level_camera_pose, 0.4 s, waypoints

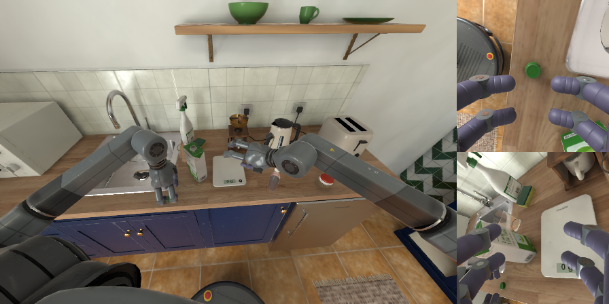R 37 436 463, -57 53 63, 74 66 11, 80, tips 22 -49 176, 22 50 176, -22 49 176, -22 -49 176. L -243 565 365, -1 100 0, -23 -1 97, 39, tips 22 29 156, 22 -29 156, -22 -29 156, -22 29 156. Camera 610, 0 67 74, 100 0 0
R509609366443553563574566511080t500500500i500500500m500500500r500500500 L439641341499600500477499597039t500500500i500500500m500500500r500500500

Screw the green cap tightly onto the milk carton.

R492615361437536569578525557080r500501500 L439642341499600500478499597040
